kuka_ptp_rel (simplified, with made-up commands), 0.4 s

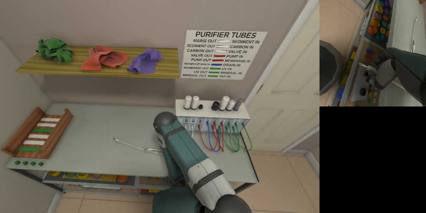R joints -29 86 127 -53 -37, 261 100 763, 2 -40 -92, 48 81 -35, 0, tips 18 34 106, 19 55 108, 6 43 68. Torso joints 844. Base. Head 2 48. Camera 19 176 1794, 67 2 -74, 4 -100 0

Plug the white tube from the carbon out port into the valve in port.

PTP_REL {A1 0.08, A2 -5.39, A3 2.73, A4 5.77, A5 2.92}
GRIP(0.0)
SET_index({index_x -0.2, index_y -0.6, index_z -1.2})
SET_middle({middle_x 0.1, middle_y 0.0, middle_z -3.2})
